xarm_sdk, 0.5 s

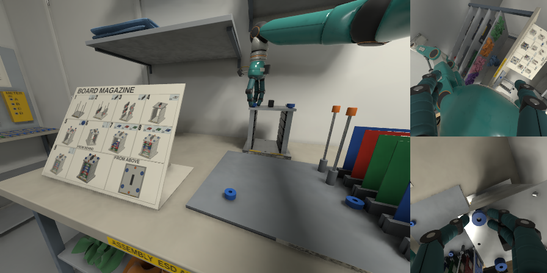R 430 -616 211, 1 -2 -100, 3 -100 2, 31, tips 0 -25 145, 12 23 146, -12 23 147. L 94 363 85, 40 -71 -58, 61 -27 75, 126, tips 0 75 145, 12 -74 147, -12 -74 147. Base. Head -46 16. Camera 173 -67 231, 67 -69 -28, -72 -70 0
right.set_servo_cartesian([429.6, -616.0, 211.3, 178.8, -0.7, 1.6])
right.set_gripper_position(208)
right.move_thumb(0.0, -24.8, 145.2)
right.move_index(11.5, 23.2, 146.3)
right.move_middle(-11.5, 23.2, 146.7)
left.set_servo_cartesian([94.3, 362.5, 85.1, 127.9, 18.9, 43.4])
left.set_gripper_position(850)
left.move_thumb(0.0, 75.1, 145.4)
left.move_index(11.5, -74.0, 146.5)
left.move_middle(-11.5, -74.1, 146.5)
base.move(0.0, 0.0, 0.0)
head.move(-45.9, 16.1)

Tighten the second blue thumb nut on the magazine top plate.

right.set_servo_cartesian([429.7, -616.0, 211.2, 178.8, -0.7, 1.6])
right.set_gripper_position(124)
right.move_thumb(0.0, -20.4, 145.4)
right.move_index(11.5, 16.4, 146.3)
right.move_middle(-11.5, 14.7, 146.7)
left.set_servo_cartesian([94.3, 362.4, 85.0, 127.9, 18.9, 43.4])
base.move(-0.1, 0.0, 0.0)
